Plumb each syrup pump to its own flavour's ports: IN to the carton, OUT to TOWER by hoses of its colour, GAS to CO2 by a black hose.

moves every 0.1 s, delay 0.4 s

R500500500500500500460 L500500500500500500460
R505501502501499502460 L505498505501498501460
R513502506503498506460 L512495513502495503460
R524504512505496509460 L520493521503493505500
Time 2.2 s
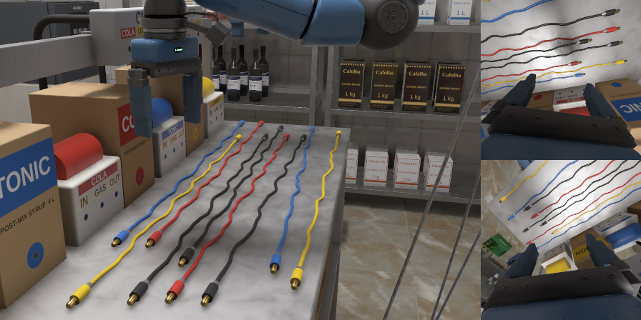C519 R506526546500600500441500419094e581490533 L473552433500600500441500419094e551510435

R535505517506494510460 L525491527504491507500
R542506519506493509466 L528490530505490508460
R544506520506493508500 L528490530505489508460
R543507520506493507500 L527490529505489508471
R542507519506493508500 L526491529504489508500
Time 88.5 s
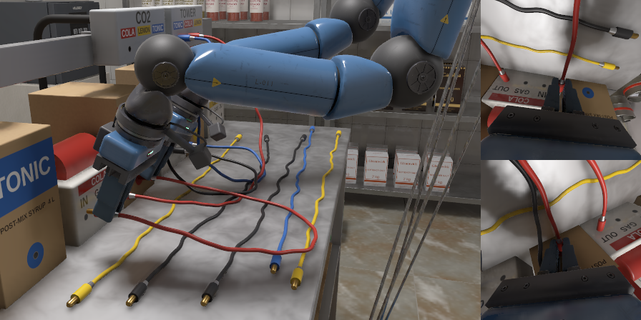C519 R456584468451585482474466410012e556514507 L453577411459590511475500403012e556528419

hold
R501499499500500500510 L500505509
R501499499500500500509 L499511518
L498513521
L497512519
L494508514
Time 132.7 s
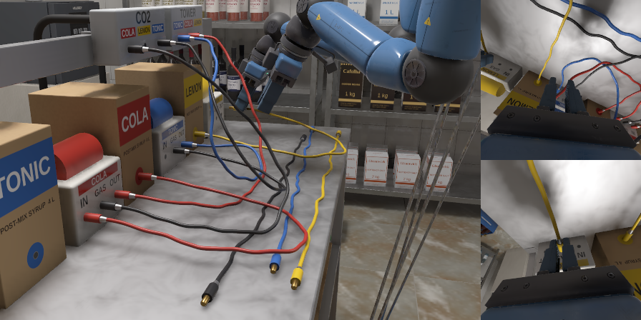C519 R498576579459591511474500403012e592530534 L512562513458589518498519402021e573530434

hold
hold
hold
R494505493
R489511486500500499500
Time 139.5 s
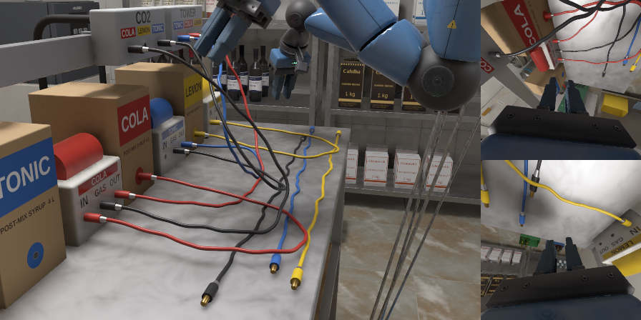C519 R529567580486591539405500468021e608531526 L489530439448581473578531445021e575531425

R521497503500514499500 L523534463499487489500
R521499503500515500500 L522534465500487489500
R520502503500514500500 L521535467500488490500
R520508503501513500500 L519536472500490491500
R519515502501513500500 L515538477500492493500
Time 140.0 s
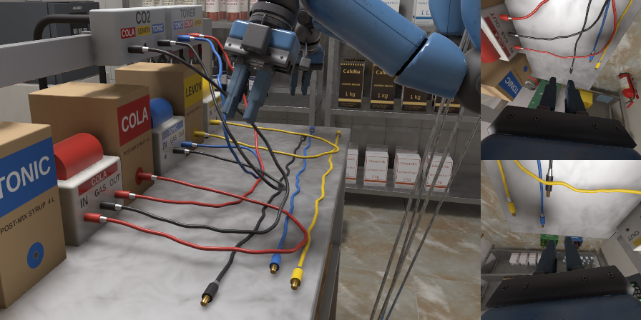C519 R540565582498591542400500495021e612531524 L502549418473588461593514467021e587531420

R511524501500508500500 L509540486500495496500
R504529501 L504539494500497499500
R501524500 L501530498
R500516500500500500500 L500520500
R500508500 L500509500
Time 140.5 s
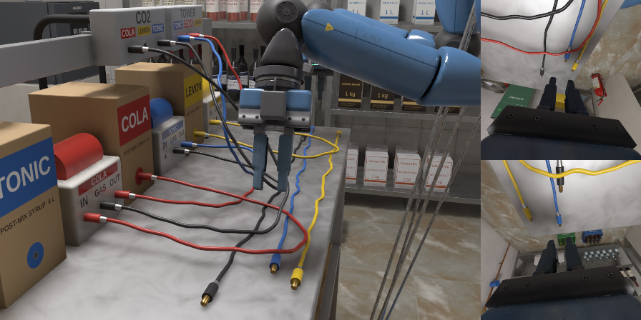C519 R550572584507591542402500518021e616530522 L511570404494591459599499484021e593530421

L500502500
hold
hold
hold
R498513503500501500500 L503514503500503500500
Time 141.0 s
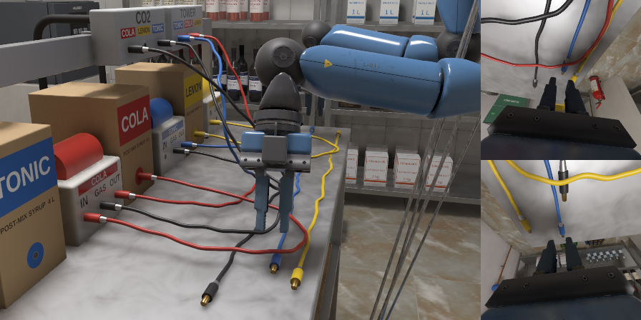C519 R550580584508591542402500518021e616530521 L511580403494591458599500485021e594530422

R497525506 L504526506500505500500
R498524505 L503524505
R499518501 L500516502
R500513500500500500500 L497508501
R500508499 L494503501
R500504499 L492501501
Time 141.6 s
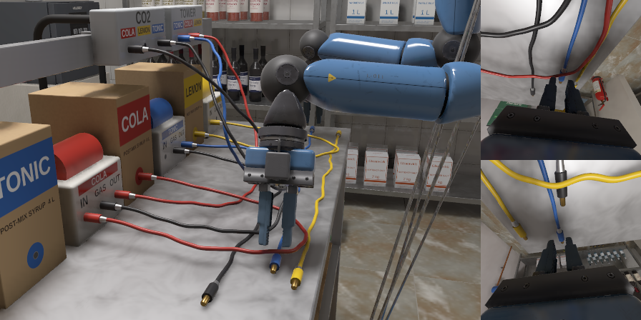C519 R550588585508591542402500519021e614530522 L512588405492591458598500481021e596529421

L492502501
R499500500 L494506501
L497510500
L500510499
hold
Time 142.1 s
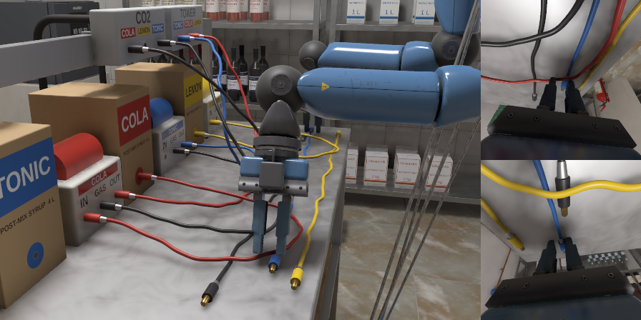C519 R550593585508591542402500519021e614530522 L510590406492591458598500481021e593530421

hold
hold
hold
hold
R497499499
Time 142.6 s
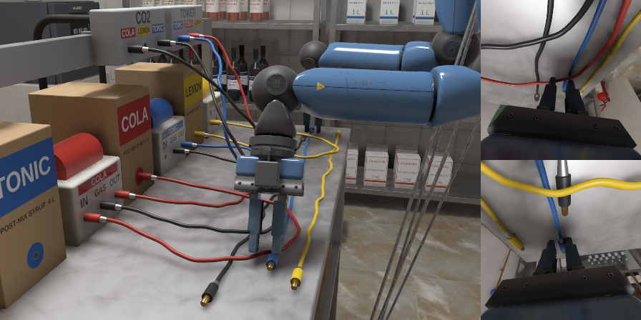C519 R550593586508591541402500519021e614530522 L509590406492590458598500481021e592530421

R497499498
hold
hold
hold
R498499499500500499479
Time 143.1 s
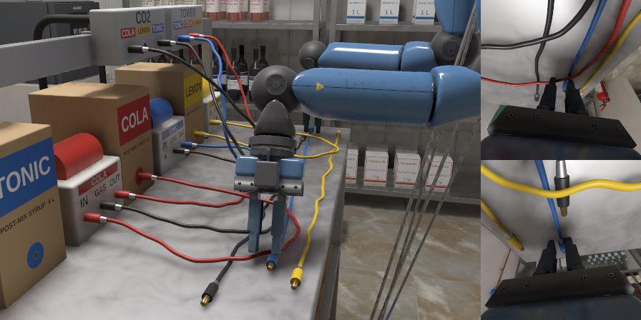C519 R549593585508591541402500519021e614530523 L509590406492590458598499481021e592530421

hold
hold
hold
hold
hold
hold
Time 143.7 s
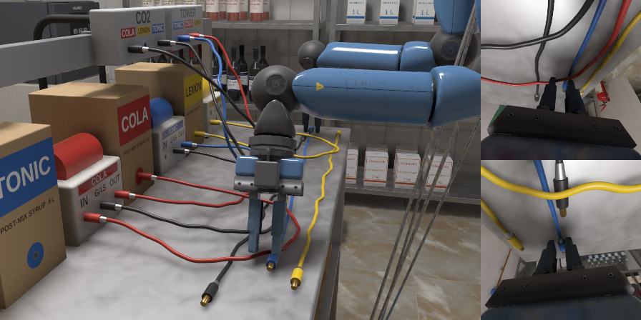C519 R549592585509591541402500519019e614531523 L509590406492590458598499481021e592530421

hold
L500501498
L501491497501500501500
L499482497
L500479499501500501500
L501486500
L501495500
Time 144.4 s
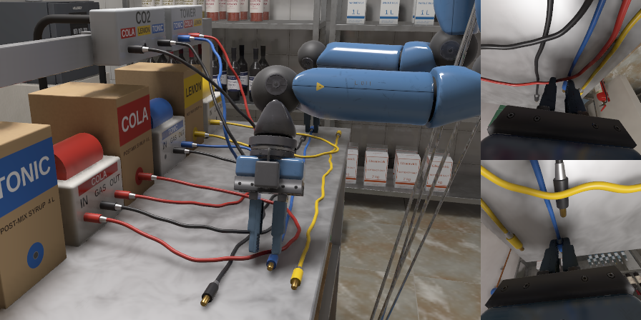C519 R549592585509591541402501519013e614531523 L509589406492591458598499480021e593530421

hold
R500500500
hold
hold
hold
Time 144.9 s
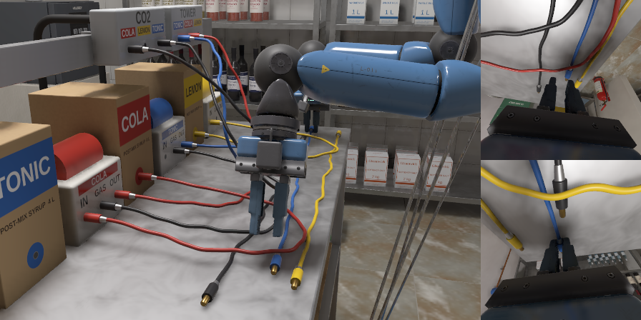C519 R549592585509591541402501519013e614531523 L509583405491591459598501481021e594530421

L507495498499499500500
L513491496
L510493497
R500500500
hold
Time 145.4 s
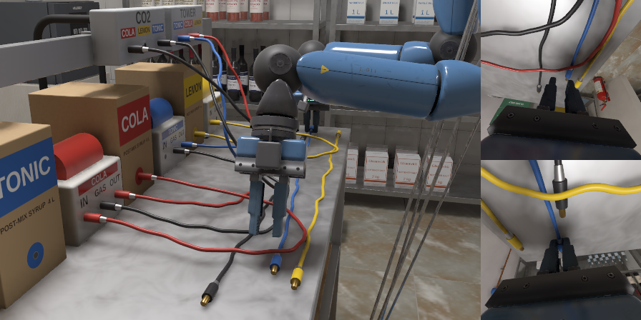C519 R549592585509591541402501519013e614531523 L509582405491591459598501481021e595530421

L500501500500500499500
hold
hold
hold
L499506492
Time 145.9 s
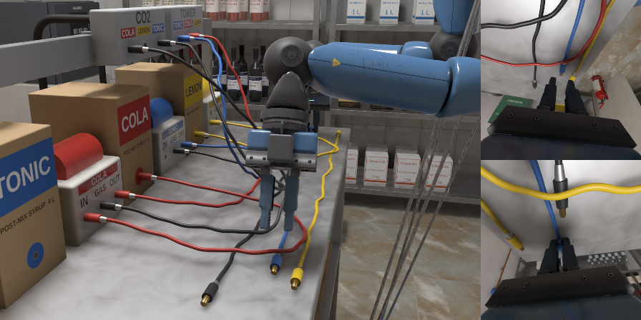C519 R549592585509591541402501519013e614531523 L513580404492591458598500481021e597529421

L497513484
L497516481
L497516483
L498515490
L500514497
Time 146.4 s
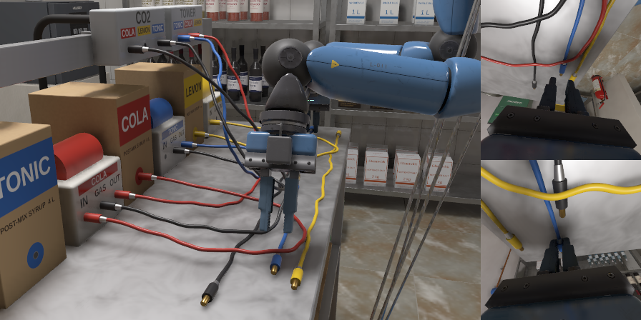C519 R549592585509591541402501519013e614531523 L512582401492591459598500481021e596529422

L501511500
L500508500
L500505500
L500502501
L502501508
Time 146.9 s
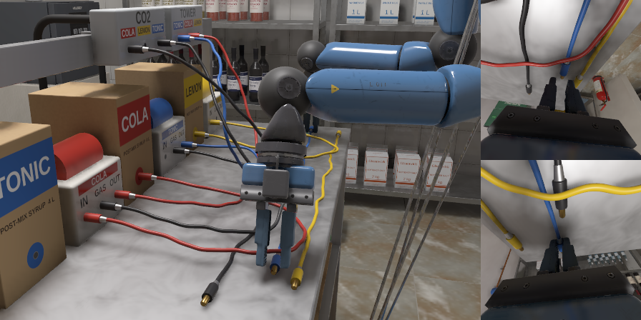C519 R549592585509591541402501519013e614531523 L511591396492591459598500481021e595529423

L504500516
L504500519
L504500518
L502500511
hold
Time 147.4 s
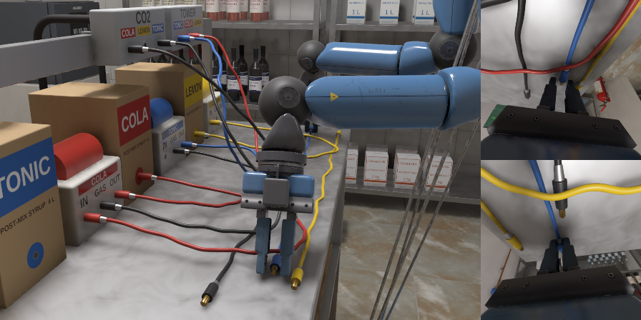C519 R549592585509591541402501519013e614531523 L512593398492591458598500481021e596529422

L500500500500500500500
hold
hold
L500499500500500500479
hold
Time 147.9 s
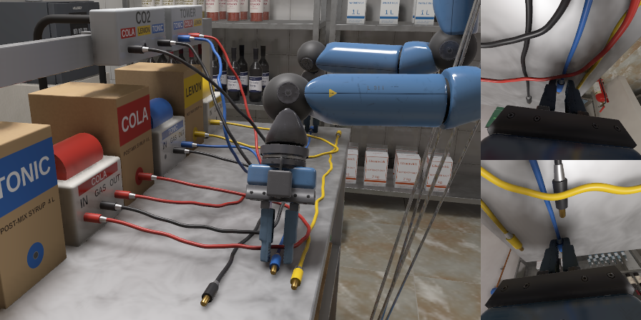C519 R549592585509591541402501519013e614531523 L513593404492591458598500481021e596529421

L500500500
hold
hold
hold
hold
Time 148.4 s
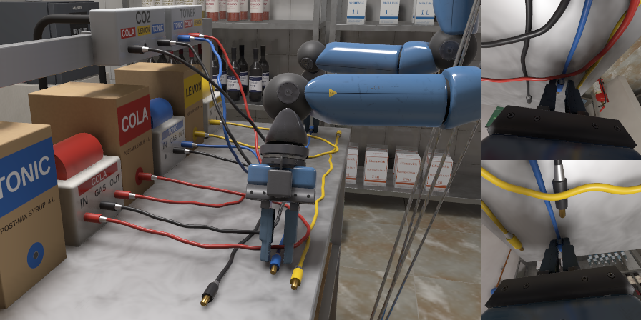C519 R549592585509591541402501519013e614531523 L513592404492590458598500481014e596529421

hold
R505487498500499499500 L503487500500501499500
R511473496499498497500 L507473499500504498500
R521464494499497493500 L514463497499507495500
R531460491499495490500 L520458496497510493500
R538462487499493488500 L523460496497513492500
R540465484498491487500 L525466497497515492500
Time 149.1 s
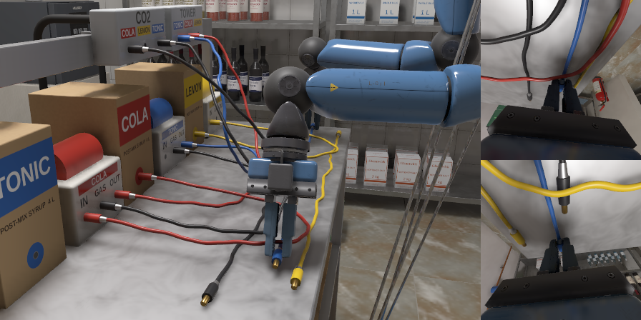C519 R551587584510591541402503518013e616530522 L514587404492591459598498478013e598529421

R532465478499488489500 L522469504497516494500
R520465472500485494500 L518470513498516496500
R505468468500484500500 L512471521500516499500
R492472466500483504500 L506474527501516502500
R482478465500483506500 L498482528502516503500
